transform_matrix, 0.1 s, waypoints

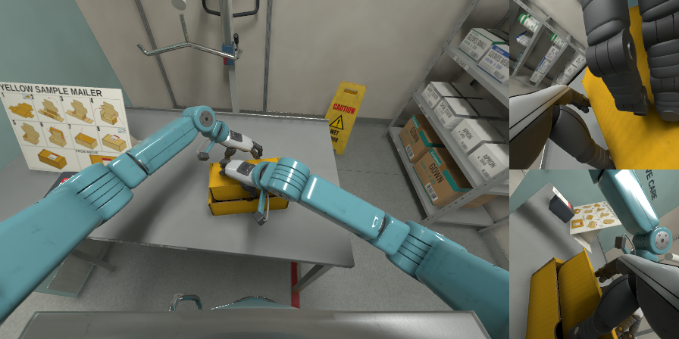R 438 47 973, 29 10 -95, 55 79 25, 96, tips 15 -6 123, 20 105 124, 4 104 125. L 565 42 927, 14 2 -99, -15 99 -1, 95, tips 16 5 124, 21 -106 124, 4 -104 125. Base. Head 0 52. Camera 114 0 1452, 61 0 -79, 0 -100 0
right matrix: -0.783 0.553 0.285 0.438 0.599 0.794 0.104 0.047 -0.169 0.252 -0.953 0.973; gripper: 0.096; thumb: 0.015 -0.006 0.123; index: 0.020 0.105 0.124; middle: 0.004 0.104 0.125
left matrix: -0.979 -0.149 0.137 0.565 -0.148 0.989 0.015 0.042 -0.138 -0.005 -0.990 0.927; gripper: 0.095; thumb: 0.016 0.005 0.124; index: 0.021 -0.106 0.124; middle: 0.004 -0.104 0.125
base: 0.000 0.000 0.000
head: -0.001 0.909

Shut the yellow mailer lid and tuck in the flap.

right matrix: -0.789 0.575 0.218 0.429 0.595 0.803 0.034 0.046 -0.156 0.157 -0.975 0.964; gripper: 0.081; thumb: 0.013 -0.004 0.123; index: 0.021 0.102 0.125
left matrix: -0.981 -0.143 0.135 0.564 -0.142 0.990 0.014 0.042 -0.135 -0.005 -0.991 0.924; thumb: 0.017 0.004 0.124; index: 0.023 -0.111 0.121
base: 0.000 0.000 -0.001
head: 0.009 0.901
